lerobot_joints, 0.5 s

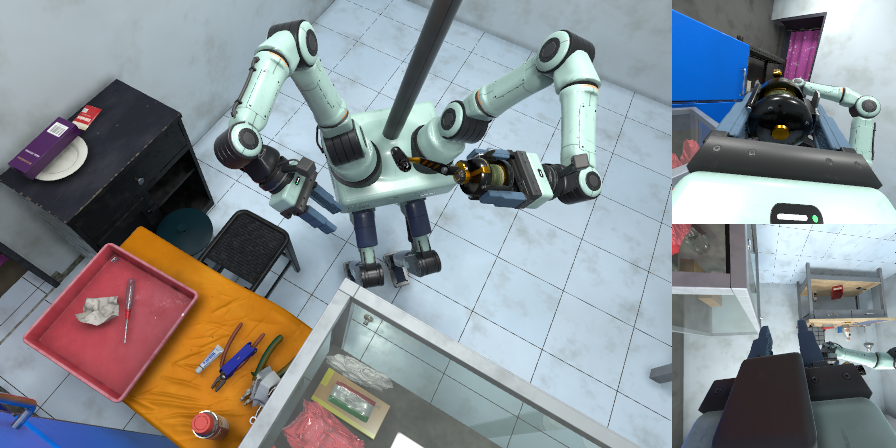R joints 0 -24 -22 94 28 84 87, 235 -293 415, 42 64 -64, -87 48 -9, 38. L joints -9 1 8 101 87 81 71, 276 -32 532, -11 -95 29, -99 12 2, 76. Torso joints 153. Camera 632 -415 1158, -45 15 -88, 24 97 4
{"right_j1.pos": -0.2, "right_j2.pos": -23.9, "right_j3.pos": -21.5, "right_j4.pos": 94.0, "right_j5.pos": 27.8, "right_j6.pos": 84.5, "right_j7.pos": 87.1, "right_grip.pos": 41, "left_j1.pos": -9.1, "left_j2.pos": 0.7, "left_j3.pos": 8.3, "left_j4.pos": 101.4, "left_j5.pos": 87.1, "left_j6.pos": 81.3, "left_j7.pos": 71.2, "left_grip.pos": 81, "t1.pos": 153.1}

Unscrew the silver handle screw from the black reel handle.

{"right_j1.pos": -0.2, "right_j2.pos": -34.6, "right_j3.pos": -12.4, "right_j4.pos": 102.5, "right_j5.pos": 42.5, "right_j6.pos": 85.0, "right_j7.pos": 111.0, "right_grip.pos": 41, "left_j1.pos": -9.1, "left_j2.pos": 4.3, "left_j3.pos": 8.5, "left_j4.pos": 97.4, "left_j5.pos": 80.8, "left_j6.pos": 91.0, "left_j7.pos": 75.7, "left_grip.pos": 39, "t1.pos": 153.3}
